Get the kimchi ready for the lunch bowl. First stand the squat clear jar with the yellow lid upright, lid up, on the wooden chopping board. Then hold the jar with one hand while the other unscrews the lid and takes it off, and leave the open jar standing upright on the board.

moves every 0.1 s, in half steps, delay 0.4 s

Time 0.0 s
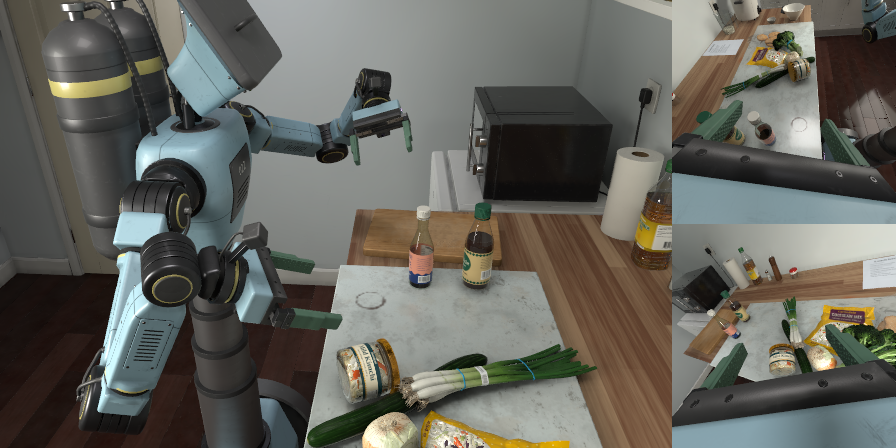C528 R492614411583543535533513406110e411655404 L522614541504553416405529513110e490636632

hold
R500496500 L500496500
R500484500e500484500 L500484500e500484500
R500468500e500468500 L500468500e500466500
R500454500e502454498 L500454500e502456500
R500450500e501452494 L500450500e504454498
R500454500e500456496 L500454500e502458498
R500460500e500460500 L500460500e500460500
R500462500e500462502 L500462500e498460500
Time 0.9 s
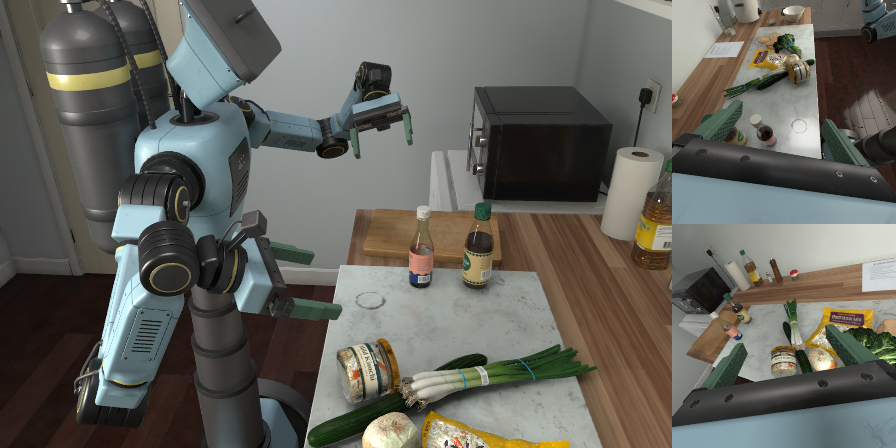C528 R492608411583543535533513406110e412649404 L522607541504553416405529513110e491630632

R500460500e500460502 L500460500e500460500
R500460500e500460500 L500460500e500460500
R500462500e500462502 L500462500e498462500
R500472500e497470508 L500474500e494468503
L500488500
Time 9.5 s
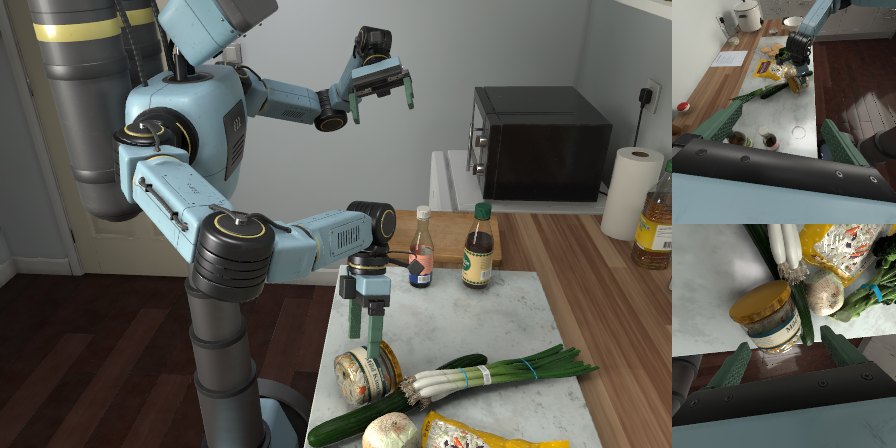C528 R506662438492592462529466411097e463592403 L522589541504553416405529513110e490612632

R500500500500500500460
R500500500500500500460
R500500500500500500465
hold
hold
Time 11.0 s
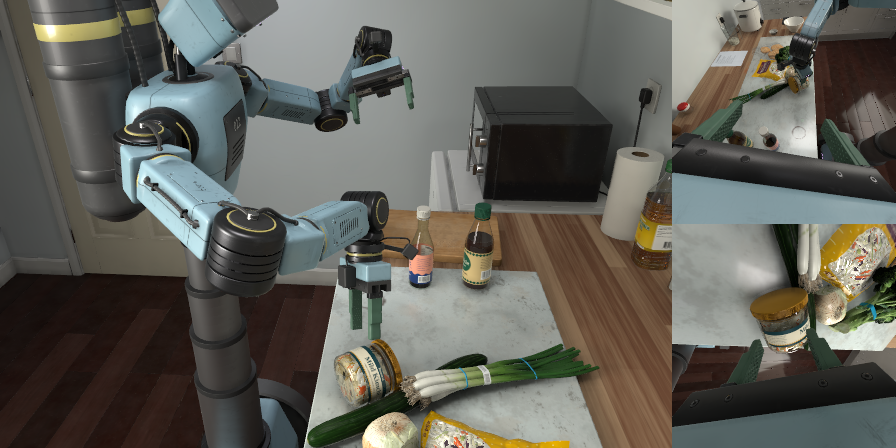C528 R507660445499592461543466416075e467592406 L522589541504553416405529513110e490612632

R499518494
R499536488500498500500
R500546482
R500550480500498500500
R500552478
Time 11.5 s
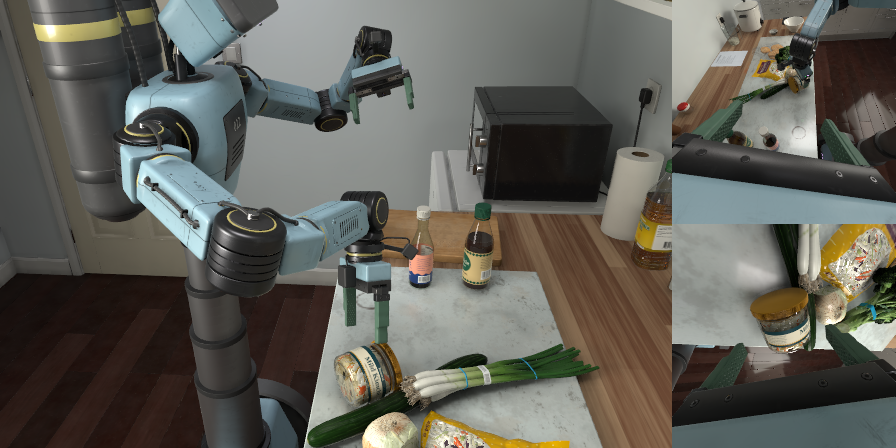C528 R507662445499592461543466416110e466593406 L522589541504553416405529513110e490612632

R500548480
R501540484
R499534486
R499526490500500500500
R499516492
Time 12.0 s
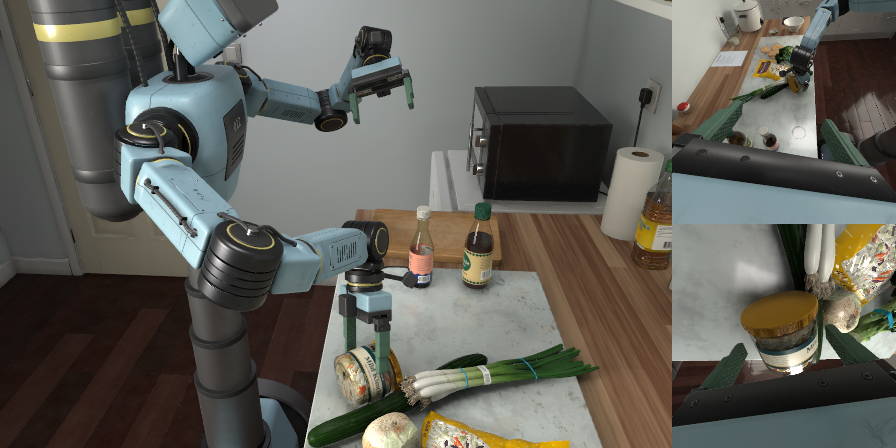C528 R507675439499592461544466417110e464598405 L522589541504553416405529513110e490612632

R500508496
hold
hold
R502500500500500500460
R502500500500500500460
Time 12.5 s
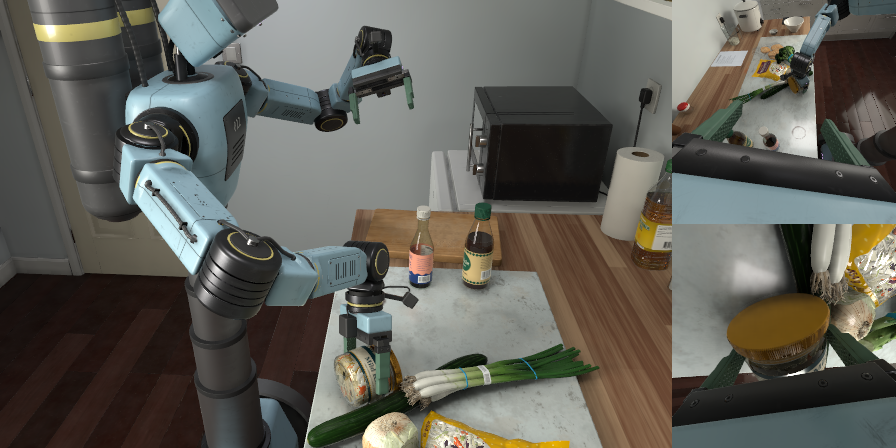C528 R507681437499592461544466417110e463601405 L522589541504553416405529513110e490612632

R500500502500500500460
R498500502500500500490
R500496502500500500490
R500478502500500500490
R500456500
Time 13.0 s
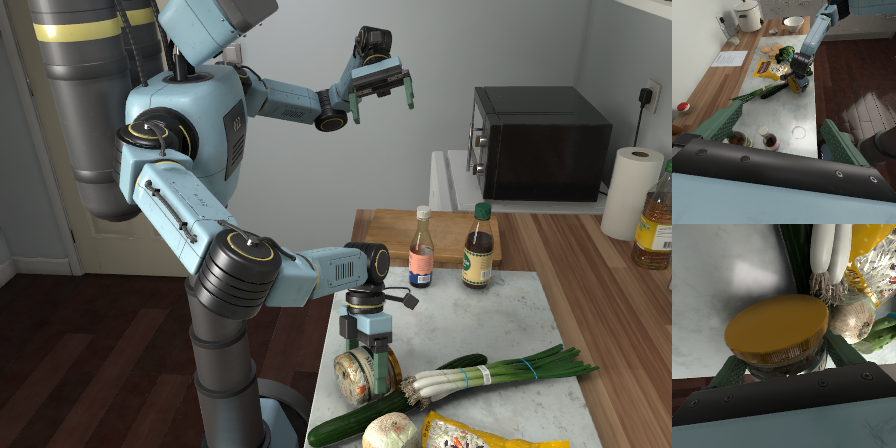C528 R507681437499592461544465417093e463601405 L522589541504553416405529513110e490612632

R500434500
R500422500e495462488
R500426500e497460490
R498442500
R498468500
R500488500
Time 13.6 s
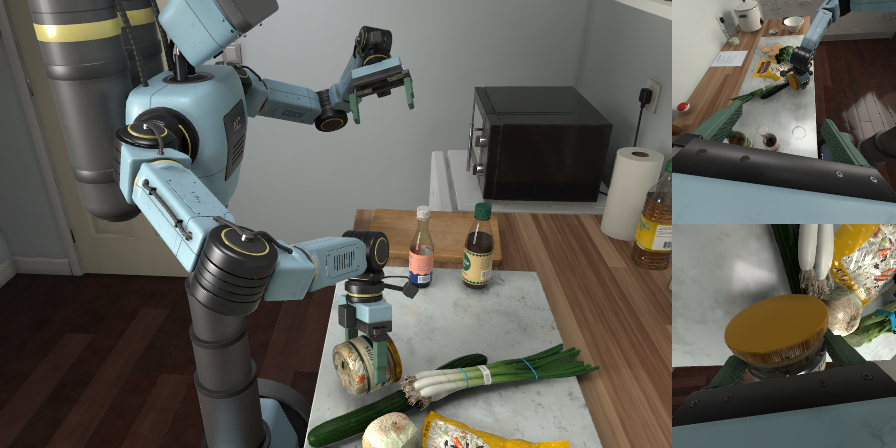C528 R507671437499592461544466417093e462595403 L522589541504553416405529513110e490612632

hold
hold
R497486528504496498500
R493476557508492495500
R492476571515488493500
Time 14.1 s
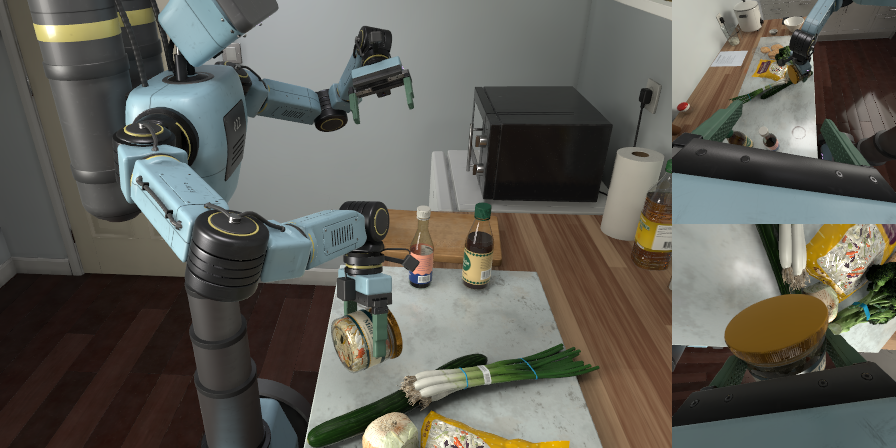C528 R507661437499592461544466417093e461591402 L522589541504553416405528513110e490612632

R494482571523484490500
R496486563527482488500
R497490553527480486500
R499490550527480486500
R498490546529480485500
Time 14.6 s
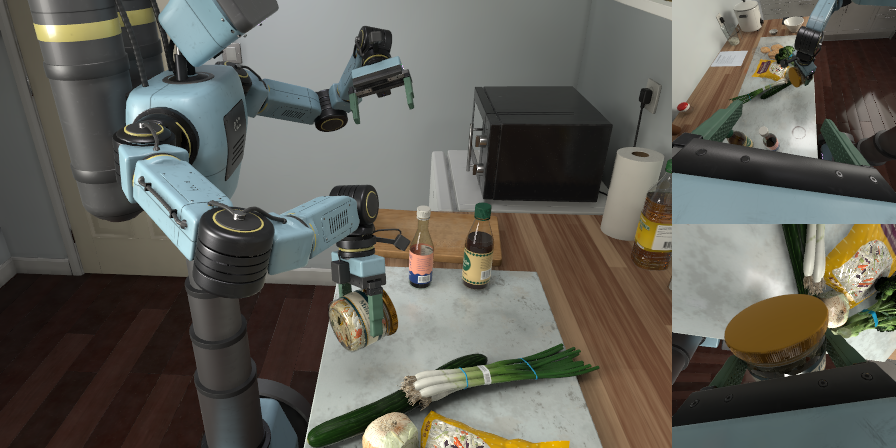C528 R506657451507596472550472418093e463591403 L522589542504553416405529513110e490612632

R500490546529480485500
R500492544529480487500
R498492546529480487500
R498490548529480485500
R500490548529480485500
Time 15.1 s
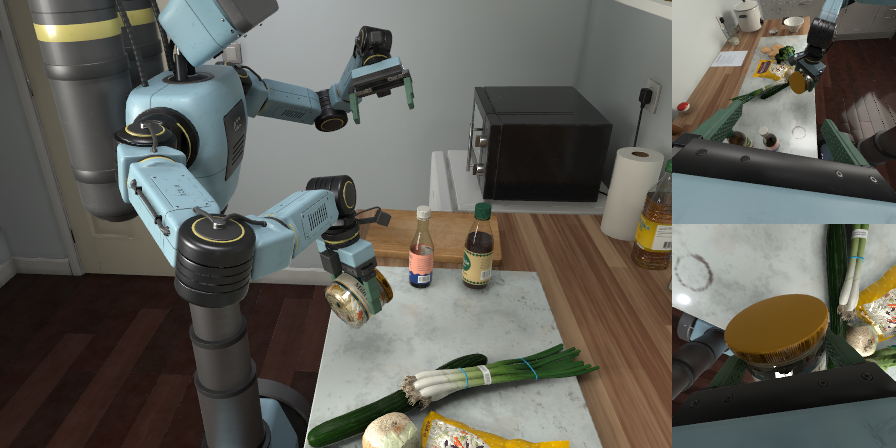C528 R505655464523597501562486423093e456592399 L522589541504553416405529513110e490612632

R500490548529480487500e481502492
R499490550529482487500e485500493
R501490552531482487500
R501490552531480487500
R501490552529482487500
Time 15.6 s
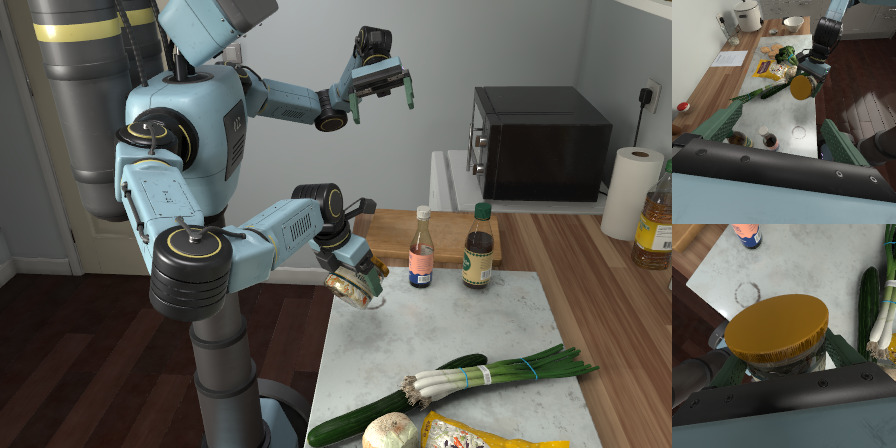C528 R505653477532589532575497434093e450594396 L522589541504553416405529513110e490612632

R503490556531482487500
R503490560531482487500
R504490564531484487500
R504490568531484489500
R507490574531484489500e534526525
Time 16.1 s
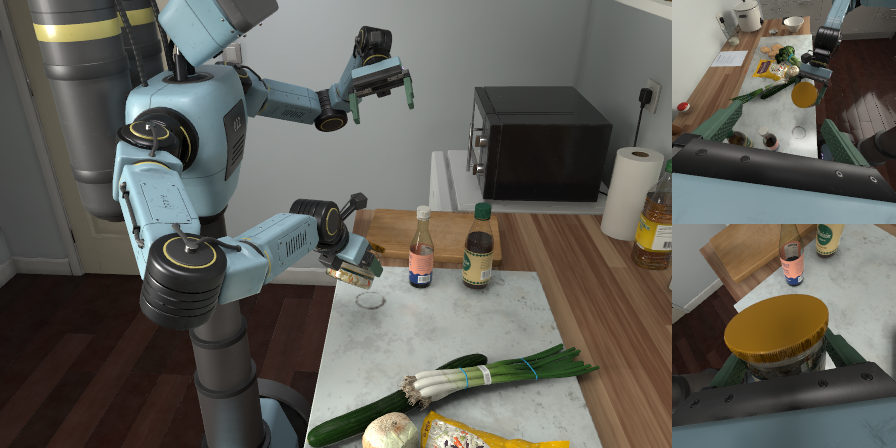C528 R506651492534572561585504448093e448597396 L522589541504553416405529513110e490612632

R509490581531486487500e543528532
R512492593533488487500
R515494601531490489500 L502502500
R520496605525494490500 L516516495506502497500
R522498606521498490500 L529530489512506495500
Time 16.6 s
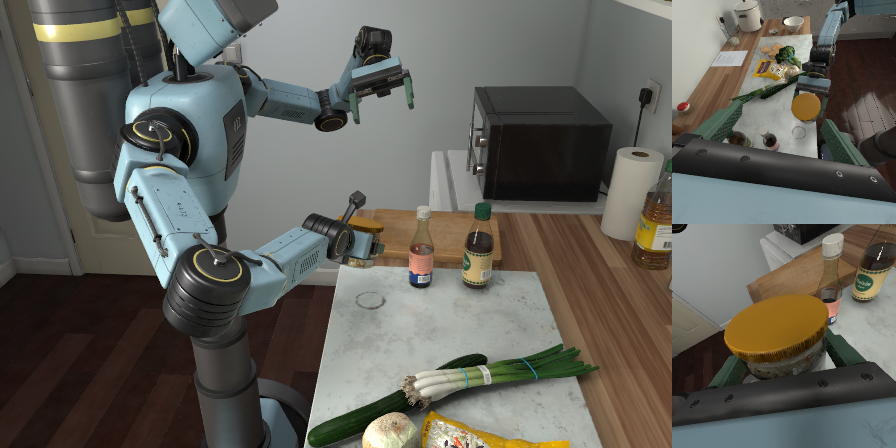C528 R507649512530547583593507463093e456605402 L522589541504553416405529513110e490612632

R526502606517504492500 L532538497519510490500
R530504606511510493500 L527542508525512488500
R535508603505516493500 L518540516527514486500
R539512599502518496500 L514536519527516486500
R543520597498520496500 L514536521529516485500
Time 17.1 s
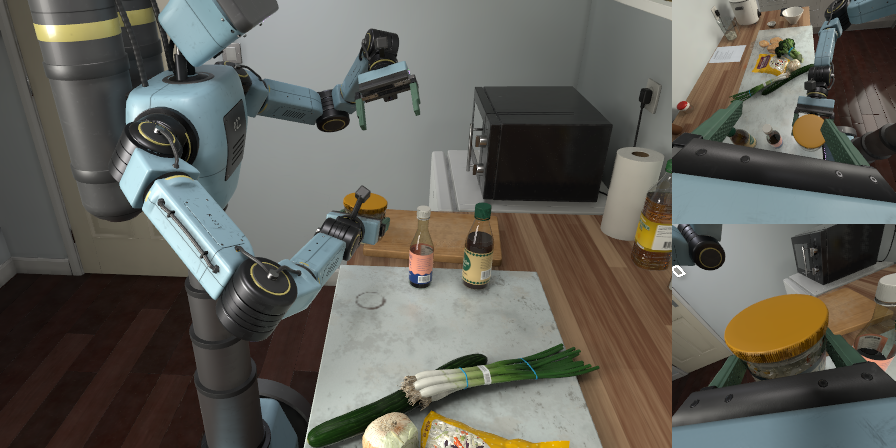C528 R513648541529523593595506469093e466625422 L527595540503560420407531520110e493611629

R547526594496520496500e484550632 L514538523529516485500
R548532590496516496500 L512538525529518485500
R548540588496510496500 L510536527529518485500
R547552578 L511536529527518488500
R545562570498502500500 L511538531527520488500
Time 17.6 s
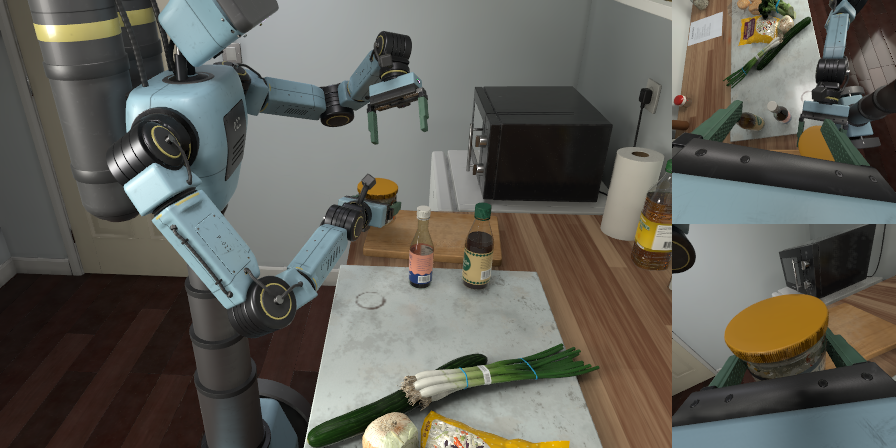C528 R524653568544521587589502454093e461649456 L531606545501579438416535542110e495607628

R537566551 L511540531527520488500e501484508
R527564534 L509540533527520490500e499478512
R518556516 L507540537527522490500e497482512
R511544507 L508544539527522490500e495484514
R504532502 L506548544527524492500e494482519
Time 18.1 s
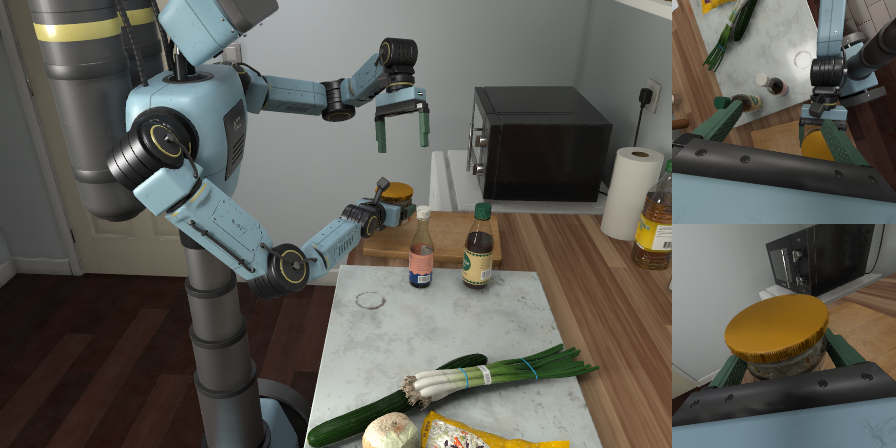C528 R535668588548522585587499450093e468644479 L535616554502592460430530565110e496604628

R502516500 L506552548526524494500e490492519
R500506500 L505556554524526496500
R500508500500502502517 L503564560522528500500
L502570564520528502500
R502504500 L502572564516530503500
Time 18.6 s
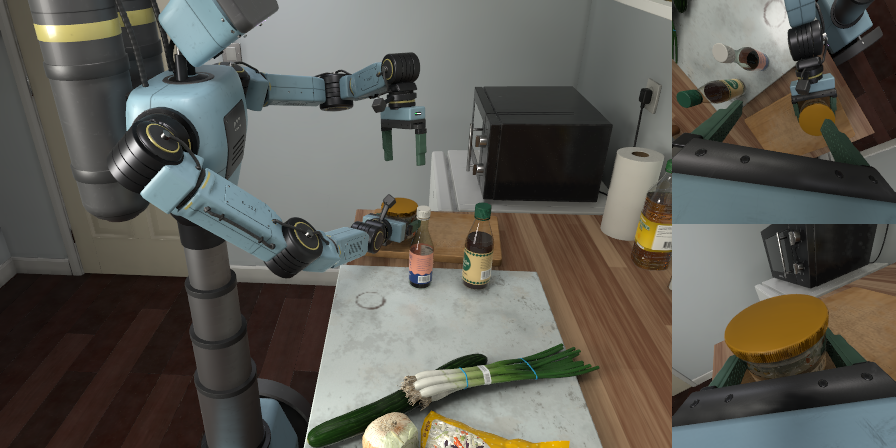C528 R538678591549522585587499450093e473638486 L536629565504599483449516585110e495599633

L497572558510530503500
L496566549504526502500
L499558534502516500500
L500546518502508500500
L499528506
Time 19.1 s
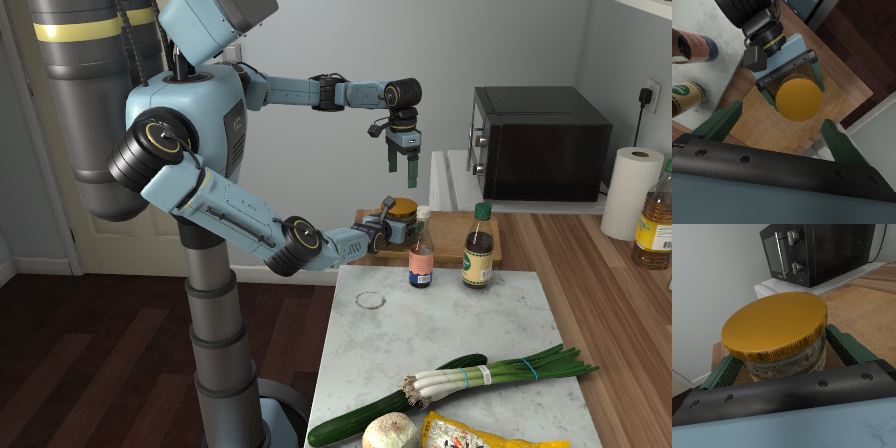C528 R538679591549522584586500450110e473638487 L537648582500600499475501597110e489603639

hold
hold
hold
R500500500500500500460 L500518500
R500500500500500500460 L500536498
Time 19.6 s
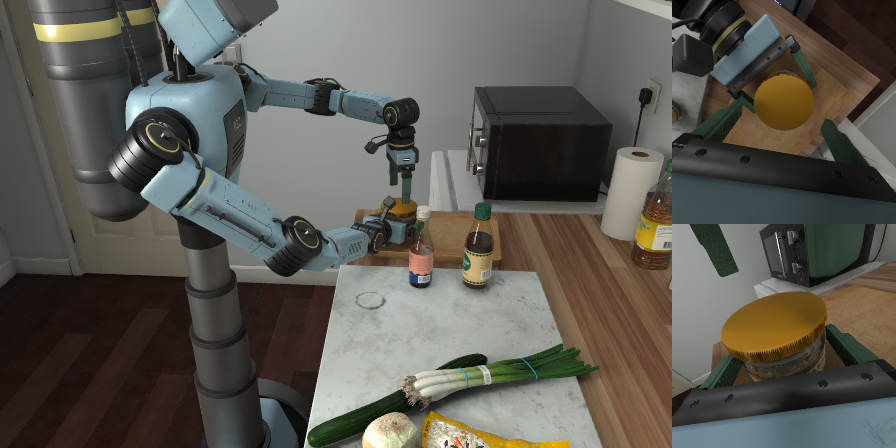C528 R538679590549522584586500450110e473638487 L536658587500600500483500599110e485606641

R500500500500500500460 L500544498
R500500500500500500490 L502542500
R500500500500500500490 L500534500
R500500500500500500490 L500522500
L500512500
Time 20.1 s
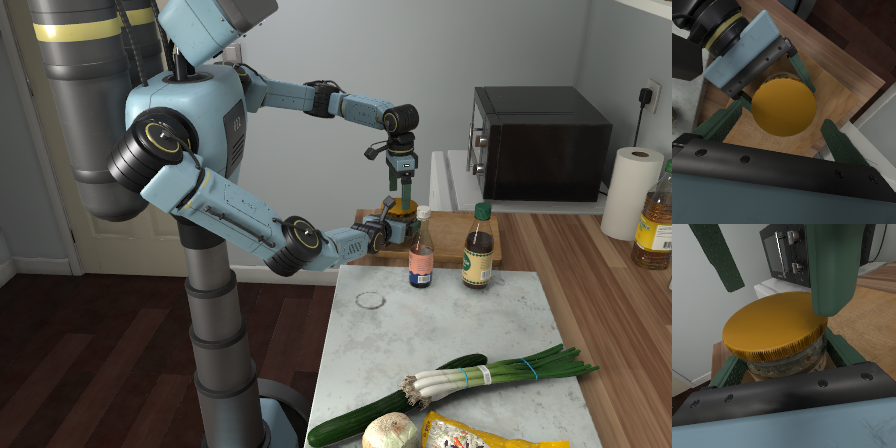C528 R538679590549522584586500450093e473638487 L536664587500600500483500598110e485608641

hold
hold
L500498500498500500460
L500498500498500500460
L500500500500500500460
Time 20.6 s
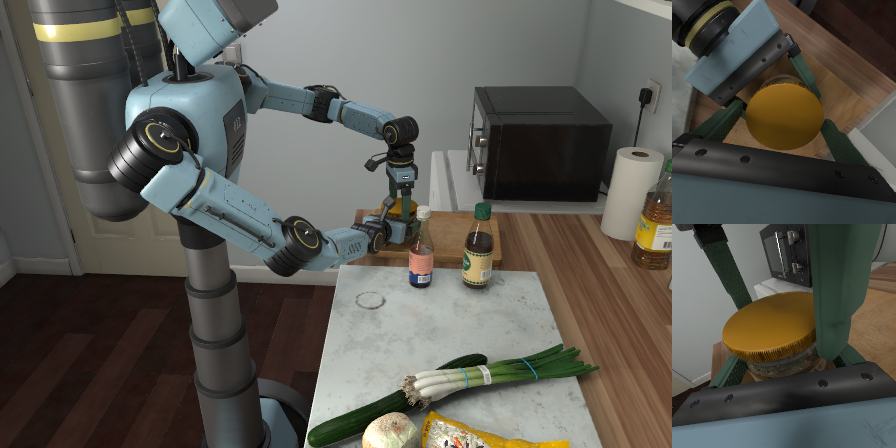C528 R538679590549522584586499450093e473638487 L536670587500600500483500598110e484610640

L500500498500500500460
L500500500500498500490
L500500500500486500490
L500500500500472500490
L502500500500450500500
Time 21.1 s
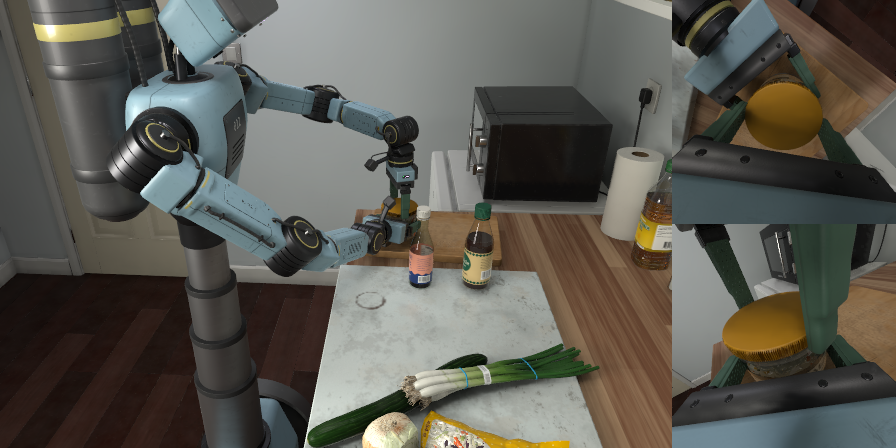C528 R538679590549522584586500450093e473638487 L536669587500600500483500598096e484610640

L504500502500428500500
L504500502500408500500
L502500502500392500500
L502500502500388500500
L500500500498392500500
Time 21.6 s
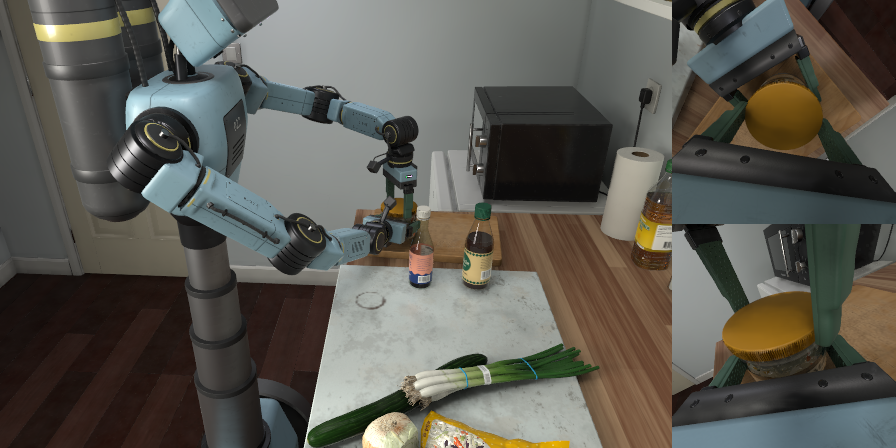C528 R538679590547522586588500452093e474636486 L536669587500600500454500589096e484611640

L500500500498392502500
L500500500498394502500
L500500500498394500500
L498500500498392500500
L498500500496392500500
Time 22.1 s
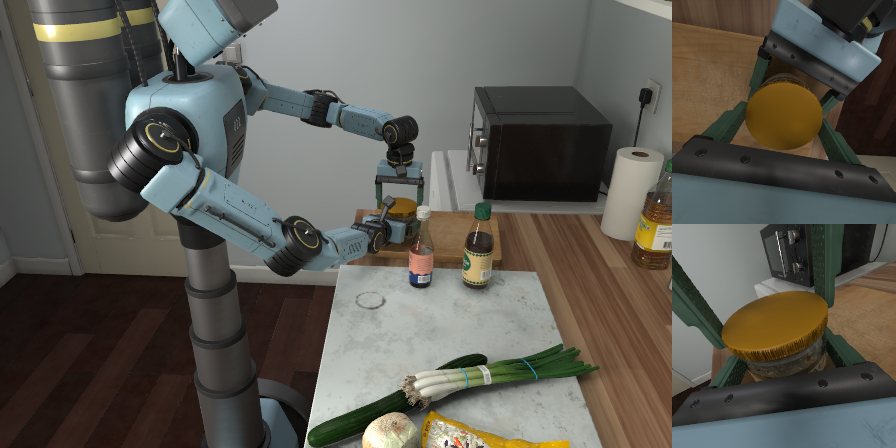C528 R538679591549522584587499450093e473638487 L536669587500600501400500509096e483614639

L498500500496392500500
L498500500496394500500
L498500498496392500500
L498500498496392500500
L498500498496394500500
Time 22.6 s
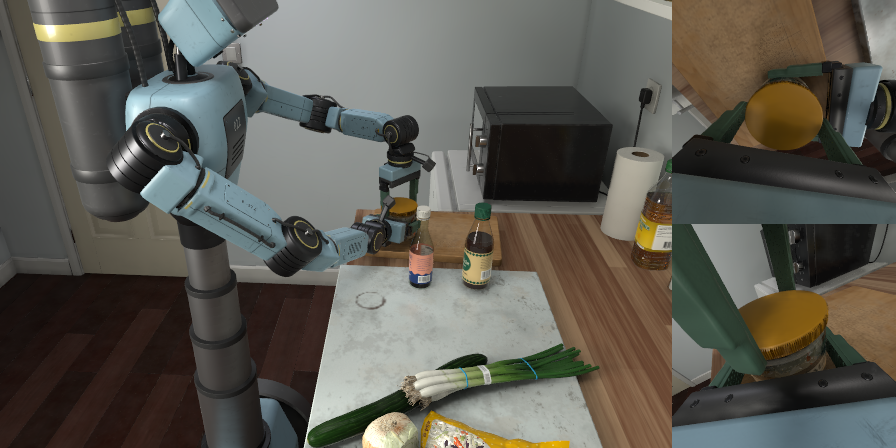C528 R538679591549522584587498450093e473638487 L536669587501600501439501421096e482618638

L498500498496394500500
L498500498496394500500
L498498498496392500500
L500498498498394500500
L500496498498406500500
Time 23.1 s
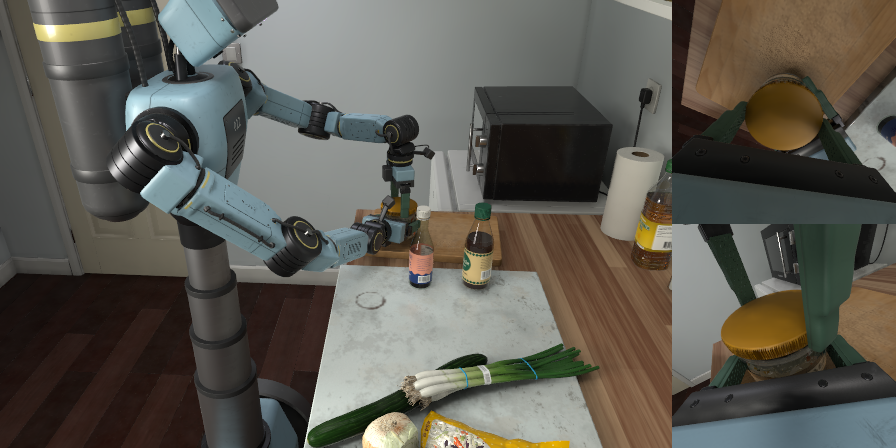C528 R538679591549522584587498450093e472638487 L536669587500600501534501406096e481622636

L498494498498422500500e498500502
L498482498500452500500e507482509
L500470500500478500500e511470513
L500458500500488500500e513464515
L500456500500490500500e513466513
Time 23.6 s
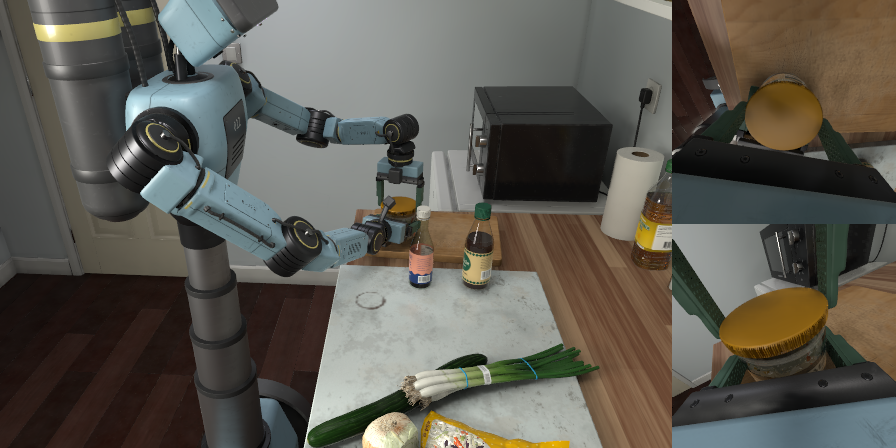C528 R538679590549522584587499450093e473638487 L536668587500600500595500468096e480626634

L500472500500492500500e509478507
hold
hold
hold
L515496511
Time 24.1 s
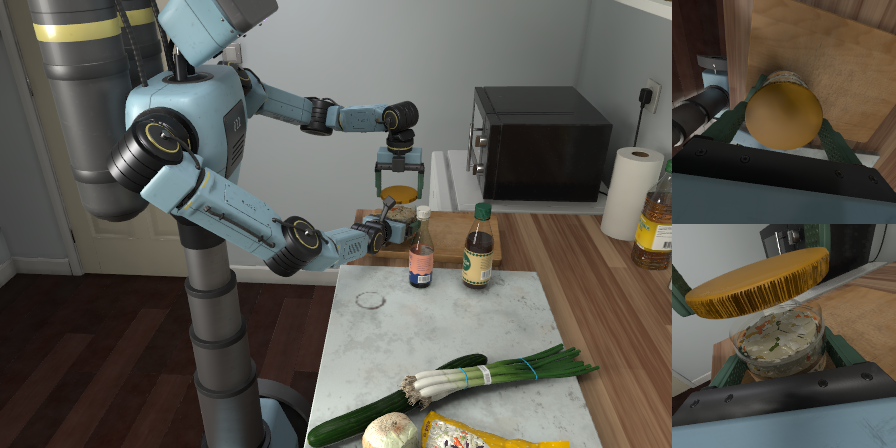C528 R538679590549522584586500450093e473638487 L536659587500600500598500483096e483618637

L532492523
L547488534
L556488539
L566498546
L573514552
L569540548500502500500
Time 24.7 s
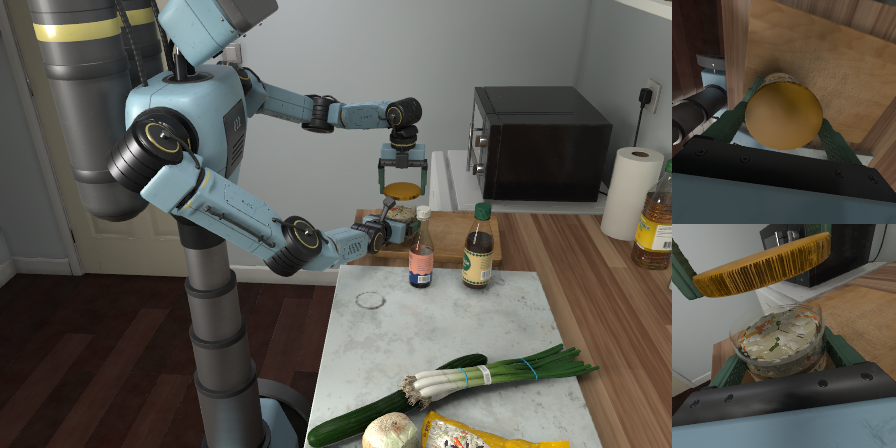C528 R538679590549522584586500450093e473638487 L540658590500600500598500483096e484616637

L558566539
L543582528
L530588519
L519586512
L511576507
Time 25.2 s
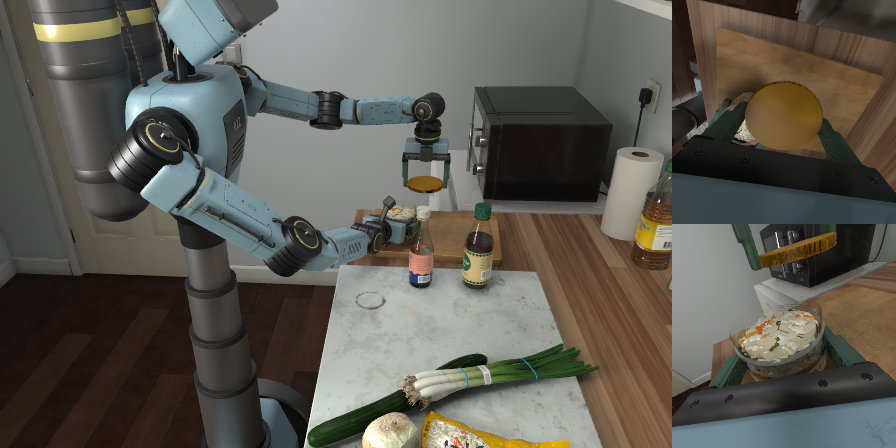C528 R538679590549522584586500450093e473638487 L558662603499600499598501482096e491614630

L506560501
L502546500
L500532500
L500520500
L500512500
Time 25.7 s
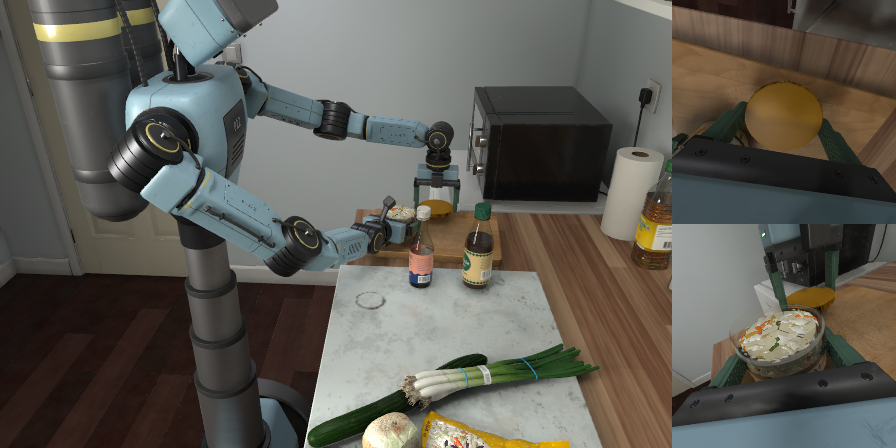C528 R538679590549522584586500450093e473638487 L565684607500600500598500482096e493619623

hold
hold
R502500500500500500517 L500512500498500498514
hold
hold
